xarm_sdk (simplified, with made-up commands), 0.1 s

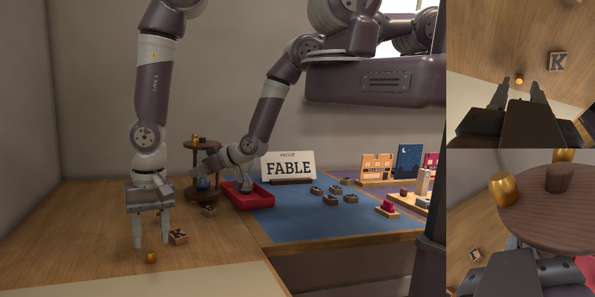R 475 249 105, 79 36 -49, 41 -91 0, 12. L 266 487 52, 0 -1 -100, -26 -96 1, 45. Base. Camera -255 704 365, 77 -60 -21, -61 -79 3
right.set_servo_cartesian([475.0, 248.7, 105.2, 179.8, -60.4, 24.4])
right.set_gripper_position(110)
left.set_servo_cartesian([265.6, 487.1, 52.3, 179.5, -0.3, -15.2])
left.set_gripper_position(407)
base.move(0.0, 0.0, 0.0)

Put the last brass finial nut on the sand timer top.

right.set_servo_cartesian([475.7, 249.1, 104.8, 180.7, -59.9, 23.9])
right.set_gripper_position(0)
left.set_servo_cartesian([262.3, 490.8, 48.2, 179.9, -0.1, -12.7])
base.move(-0.2, 0.0, 0.0)
